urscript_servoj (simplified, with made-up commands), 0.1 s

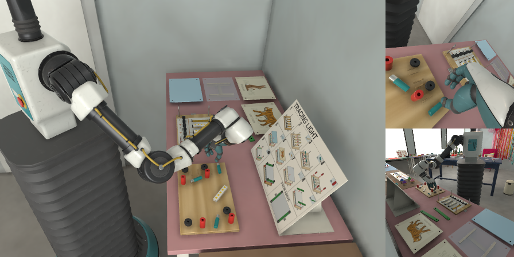R joints 14 41 88 79 -96 -77, 407 -369 73, 0 2 -100, 13 99 2, 26, tips 15 26 124, 24 67 125, 6 67 125, -10 40 66, -21 39 59. Torso joints 448. Base. Camera -260 -933 906, 55 56 -62, 72 -70 1
servoj([0.2515, 0.7240, 1.5414, 1.3838, -1.6838, -1.3399])
rq_move(185)
set_thumb([0.015, 0.026, 0.124])
set_index([0.024, 0.067, 0.125])
set_middle([0.006, 0.067, 0.125])
set_ring([-0.010, 0.040, 0.066])
set_little([-0.021, 0.039, 0.059])
set_torso([0.448])
set_base([0.000, 0.000, 0.0000])

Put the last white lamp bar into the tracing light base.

servoj([0.2149, 0.8382, 1.4703, 1.4983, -1.7300, -1.5322])
rq_move(186)
set_index([0.024, 0.068, 0.125])
set_little([-0.021, 0.039, 0.060])
set_base([0.000, 0.000, -0.0002])
